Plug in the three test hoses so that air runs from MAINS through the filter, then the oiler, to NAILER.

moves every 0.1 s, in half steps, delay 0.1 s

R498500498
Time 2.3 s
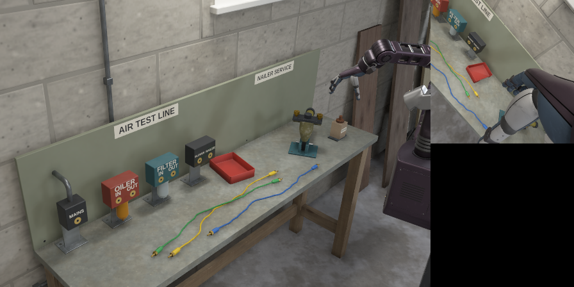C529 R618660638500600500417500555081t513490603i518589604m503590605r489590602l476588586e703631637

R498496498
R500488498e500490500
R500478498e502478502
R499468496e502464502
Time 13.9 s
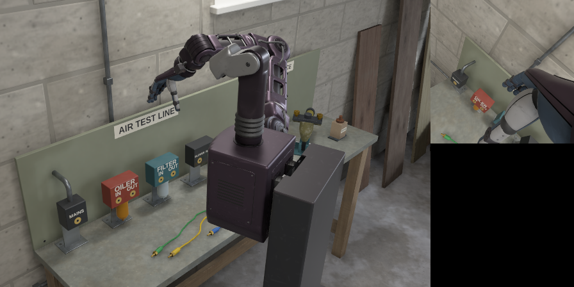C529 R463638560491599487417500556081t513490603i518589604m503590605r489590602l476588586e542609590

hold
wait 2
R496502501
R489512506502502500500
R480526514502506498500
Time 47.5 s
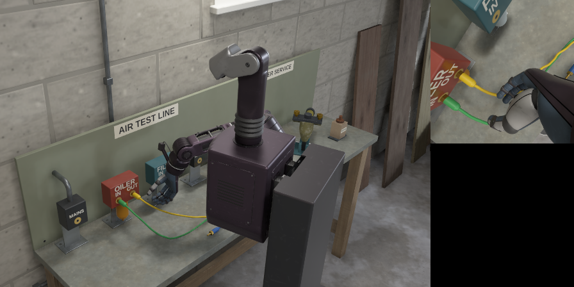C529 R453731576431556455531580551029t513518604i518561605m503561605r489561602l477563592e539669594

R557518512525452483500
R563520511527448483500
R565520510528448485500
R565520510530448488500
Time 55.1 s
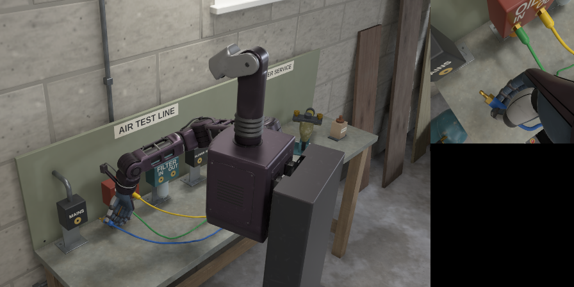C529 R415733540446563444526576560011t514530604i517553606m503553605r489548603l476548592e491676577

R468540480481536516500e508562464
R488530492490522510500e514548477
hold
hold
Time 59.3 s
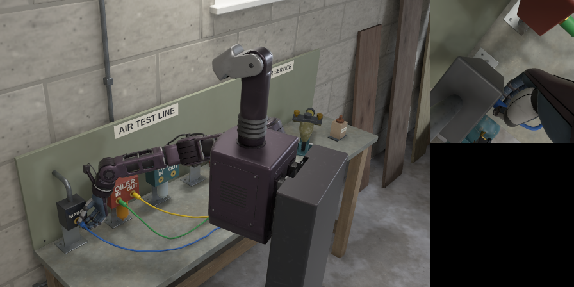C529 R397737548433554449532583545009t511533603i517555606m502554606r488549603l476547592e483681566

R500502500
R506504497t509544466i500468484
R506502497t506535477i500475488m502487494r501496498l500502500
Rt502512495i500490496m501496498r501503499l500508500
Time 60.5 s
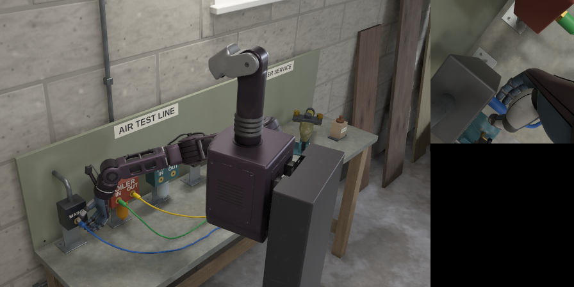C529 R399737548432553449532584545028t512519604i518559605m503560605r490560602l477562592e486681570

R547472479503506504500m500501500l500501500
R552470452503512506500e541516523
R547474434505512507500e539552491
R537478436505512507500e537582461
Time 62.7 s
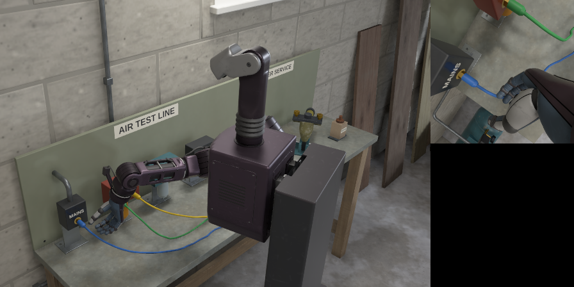C529 R411730536425551458532584545029t512518605i518560605m503561606r490561602l477563592e498693569

R494500503500504500500 B497495507
R495498505 B496494508
R494498503500504500500 B496493508
R492498503e496506491 B496492509
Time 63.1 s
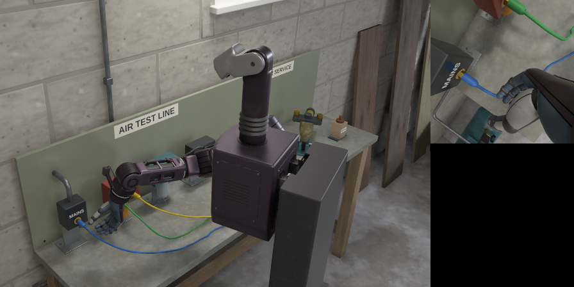C529 R411730536425551458532584545029t512518605i518560605m503561606r490561602l477563592e498693569

R493498505502504500500 B496492510
R493500505502506500500 B495491511
R491500506500506500500 B494490512
R491500506500506500500 B494489513
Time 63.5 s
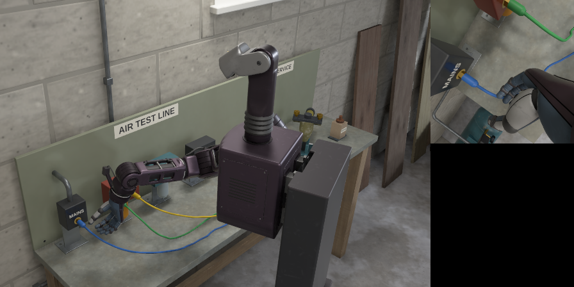C529 R411730536425551459532583545029t512518605i518560605m503561606r490561602l477563592e497694569

R491498508500506500500 B494489514
R489498508500506500500e496504491 B494489514
R487500506500506500500 B493488515
R487500506500506500500 B493488515
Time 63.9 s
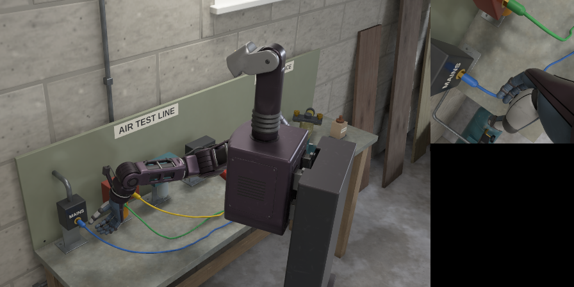C529 R411730536425551459532583545029t512518605i518560605m503561606r490561602l477563592e497694569

R489498508500506502500 B493487516
R490500510500508502500 B493487516
R488500510500508500500e496504489 B492486517
R486498511502508500500e494504487 B492486517
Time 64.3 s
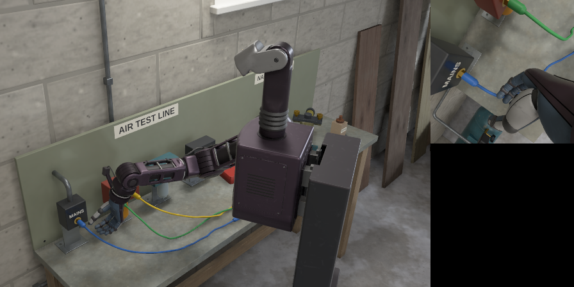C529 R411730536424551459532584544029t512518605i518560605m503561606r490561602l477563592e497694569

R487498508502508500500e494502489 B492486518
R488498510500508500500e494500491 B492486518
R486500511500508500500 B492485518
R486500511500508500500 B492485518
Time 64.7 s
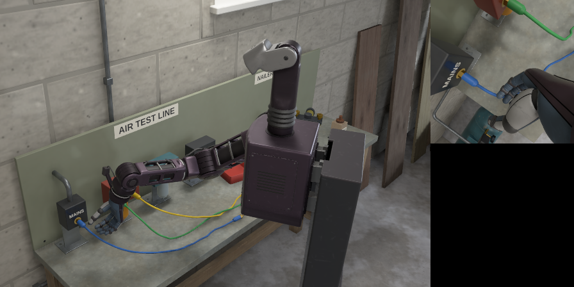C529 R411730536425551459532583545029t512518605i518560605m503561606r490561602l477563592e497694569

R486498511500508500500 B492485518
R488498510500508500500 B492485518
R488498510500508502500e496502489 B492485519
R486500511500508500500e495502487 B492485519
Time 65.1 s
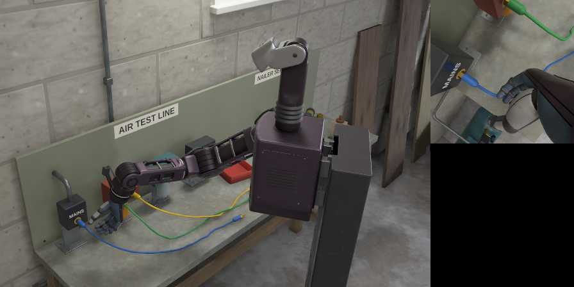C529 R411730536425551459532584544029t512518605i518560605m503561606r490561602l477563592e497694569

R486500511502508500500e494500489 B491485519
R486500511502508500500e492498491 B491485518
R488498510500508500500e494498491 B492485518
R488498510500508500500e494496491 B492485518
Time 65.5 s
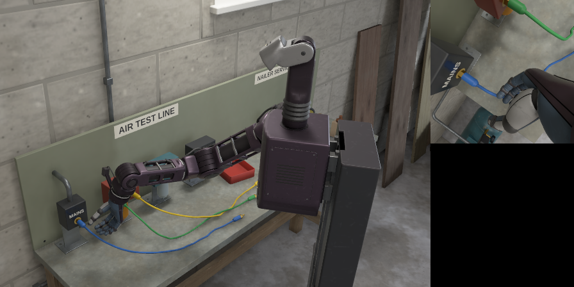C529 R411730536425552459532583545029t512518605i518560605m503561606r490561602l477563592e497693569

R488498510500506500500e495496493 B492486518
R487498508500506502500e495498493 B492486517
R487498508500508502500e494498491 B493486516
R487500508500508500500e494496491 B493487516
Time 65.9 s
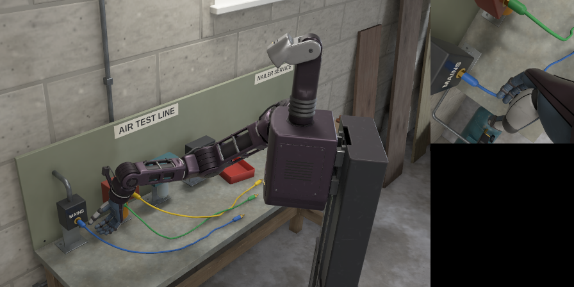C529 R411730536425551458532583545029t512518605i518560605m503561606r490561602l477563592e497693570

R490500510500506500500e494496491 B493488516
R489500508500506500500 B493487516
R491498508500506500500 B493487515
R491498508500506500500 B494489514
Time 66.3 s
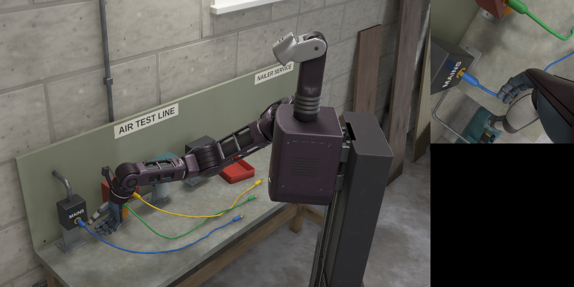C529 R411730536425551458532584545029t512518605i518560605m503561606r490561602l477563592e497692570

R491498508502506500500 B494490513
R491498506502506502500 B494490513
R491498506500506502500 B494490512
R493498507500506500500e498500490 B495491511
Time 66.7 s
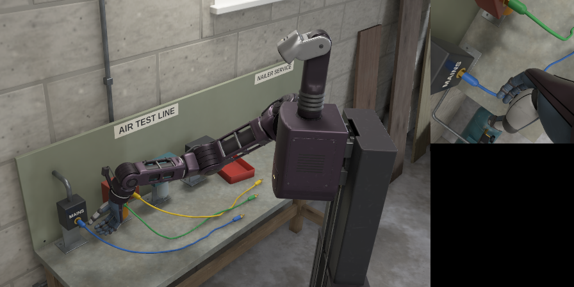C529 R411730535425551459532583545029t512518605i518560605m503561606r490561602l477563592e497691570

R495498505 B496491510
R494500503500504500500 B496492509
R494500503 B496493509
R496500503500504500500 B496494508
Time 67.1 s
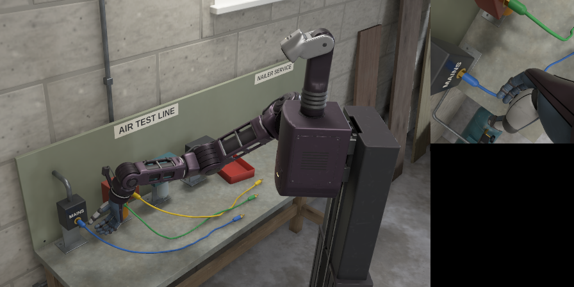C529 R411730536425551459532584545029t512518605i518560605m503561606r490561602l477563592e497690570

R496498503 B497495507
R496498501500502500500 B497495506
R498498500500502500500 B498496505
R498498500 B498497504
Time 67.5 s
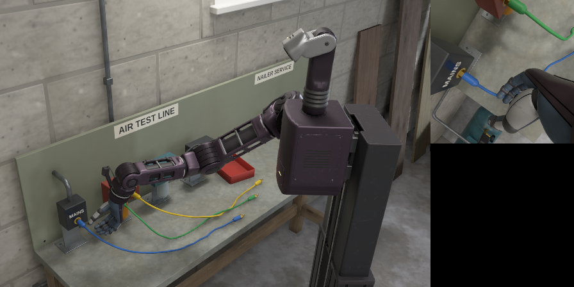C529 R411730535425551458532583545029t512518605i518560605m503561606r490561602l477563592e497690570

B499498503
R500498500 B499498502
hold
hold
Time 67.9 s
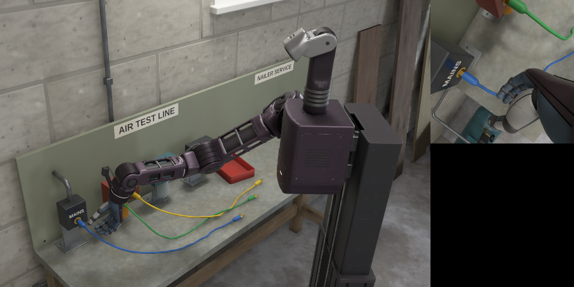C529 R411730536425551458532583545029t512518605i518560605m503561606r490561602l477563592e497689570

hold
hold
R519498480e514520487
R538498463e528536475
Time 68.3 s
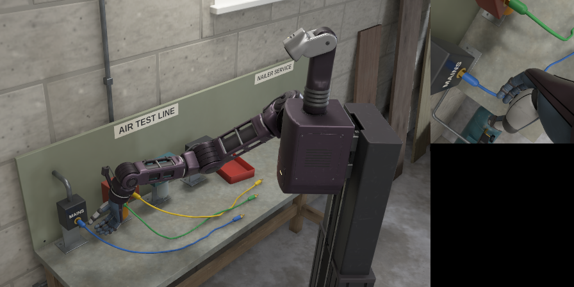C529 R412730535425551458532584545029t512518605i518560605m503561606r490561602l477563592e498691569

R547500455e535542467
R539502458e531532470
R524504473e519518480
Re509508492
